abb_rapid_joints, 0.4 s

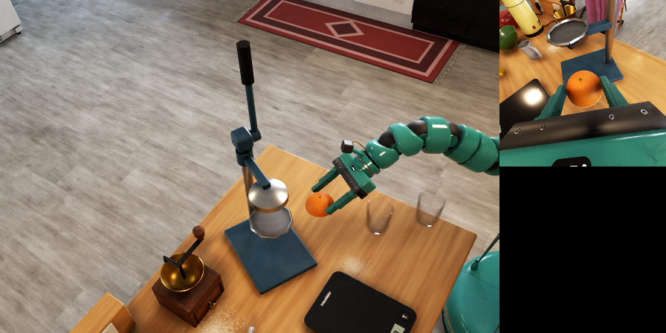R joints 9 9 -28 25 -34 -23 -28, 796 -48 151, 82 17 -54, 20 -98 0, 64. Torso joints 767. Camera 1017 683 1142, -5 -66 -75, -98 17 -9
MoveAbsJ [9.5,8.7,-28.0,25.0,-33.6,-23.4,-27.8], vmax, fine, tool0;
g_MoveTo 64.5;
Set_torso [767.2];

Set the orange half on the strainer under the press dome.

MoveAbsJ [7.6,8.7,-28.3,24.9,-35.4,-23.1,-26.1], vmax, fine, tool0;
g_MoveTo 59.8;
